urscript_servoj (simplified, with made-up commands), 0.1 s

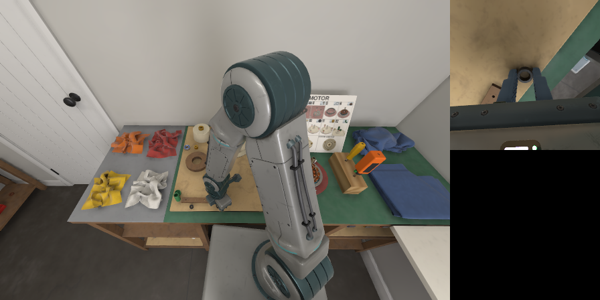R joints -39 25 8 144 -18 12 110, 268 213 28, 0 0 -100, -73 -68 0, 23. Torso joints 530. Base. Camera 0 158 717, 64 7 -77, 10 -99 0
servoj([-0.6736, 0.4440, 0.1354, 2.5135, -0.3055, 0.2013, 1.9141])
rq_move(201)
set_torso([0.530])
set_base([0.000, 0.000, 0.0000])

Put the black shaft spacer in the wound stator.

servoj([-0.6600, 0.4436, 0.1443, 2.5172, -0.3029, 0.1925, 1.9062])
rq_move(213)
set_base([0.000, 0.000, -0.0003])
